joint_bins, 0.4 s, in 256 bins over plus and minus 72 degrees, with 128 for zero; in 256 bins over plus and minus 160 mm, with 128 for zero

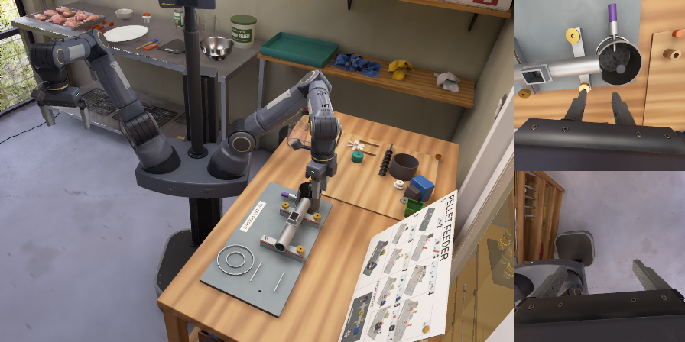R joints -34 -13 -26 89 -26 105 3, 298 -341 249, 0 0 -100, 0 -100 0, 110. L joints 91 27 93 87 -52 90 -125, 385 477 128, 7 9 -99, -83 56 -1, 41. Torso joints 586. Base. Camera 1293 298 910, -78 -2 -62, -7 100 5

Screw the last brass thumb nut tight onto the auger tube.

128 128 128 128 128 128 128 255 131 129 119 124 125 118 157 96 128 128 128 128
